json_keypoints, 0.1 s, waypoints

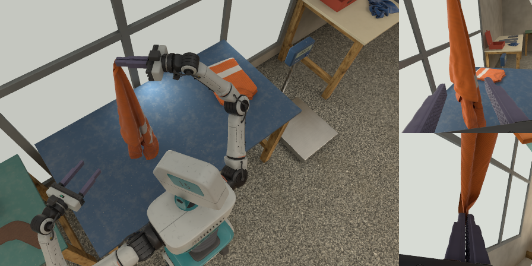R 537 -50 837, 72 68 -14, -69 72 0, 3. L 399 240 536, 44 -88 -17, -89 -45 0, 69. Base. Camera -229 217 1684, 37 -32 -87, -62 -79 3
{"right": {"points": [451.6, -131.8, 854.3, 545.3, -58.0, 837.2, 529.5, -41.5, 837.2]}, "left": {"points": [345.8, 345.6, 557.2, 359.4, 220.0, 536.4, 438.8, 260.1, 536.6]}, "base": [0.0, 0.0, 0.000]}

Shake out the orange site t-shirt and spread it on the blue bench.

{"right": {"points": [450.9, -131.2, 785.8, 544.5, -57.3, 769.2, 530.4, -42.2, 769.2]}, "left": {"points": [346.1, 345.8, 557.7, 359.6, 220.3, 536.9, 439.1, 260.4, 537.1]}, "base": [0.2, 0.0, 0.000]}
